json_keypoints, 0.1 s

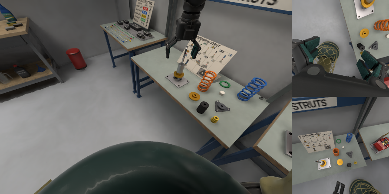R 621 -136 389, 0 0 -100, 0 -100 0, 112. Base. Camera 127 4 660, 63 4 -77, 6 -100 0
{"arm": {"points": [620.9, -136.5, 509.3, 620.9, -70.5, 389.3, 621.0, -202.4, 389.2]}, "base": [0.0, 0.0, 0.000]}

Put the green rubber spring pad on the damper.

{"arm": {"points": [624.6, -146.6, 506.1, 624.1, -85.1, 385.6, 625.3, -210.0, 386.6]}, "base": [-0.1, 0.0, 0.000]}
